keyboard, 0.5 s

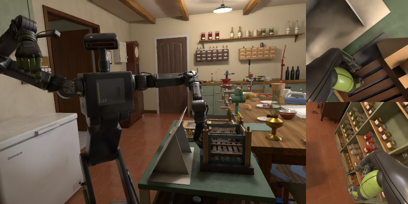R -405 27 726, 0 100 0, 52 0 -86, 22, tips 15 21 124, 15 72 125, 6 43 74, -10 40 66, -21 39 60. L 282 427 1040, 66 74 -16, 72 -68 -15, 8, tips 15 -34 125, 24 -59 127, 6 -56 126, -10 -42 58, -22 -41 53. Base. Camera 514, -1 17 99, 100 4 0

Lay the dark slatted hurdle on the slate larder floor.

R> x1 L> d5 f2 s1 x8
